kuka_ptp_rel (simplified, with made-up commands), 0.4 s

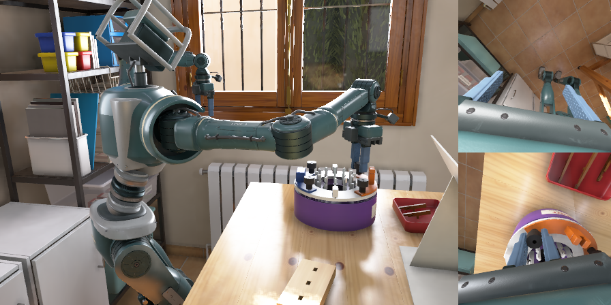R joints 92 60 -77 77 -92 105 25, 502 -425 121, -2 1 -100, -16 -99 0, 25. L joints -20 124 31 111 122 -85 35, 384 325 186, 0 0 -100, 0 -100 0, 110. Torso joints 391. Base. Camera -310 -1176 465, 46 85 -27, 88 -48 -3

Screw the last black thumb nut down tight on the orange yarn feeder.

R: PTP_REL {A1 -0.41, A2 0.25, A3 0.52, A4 0.40, A5 -0.09, A6 -0.10, A7 47.46}
R: GRIP(19.1)
L: PTP_REL {A1 0.02, A2 -0.04, A3 -0.02, A4 0.08, A5 -0.04, A6 0.03, A7 0.04}
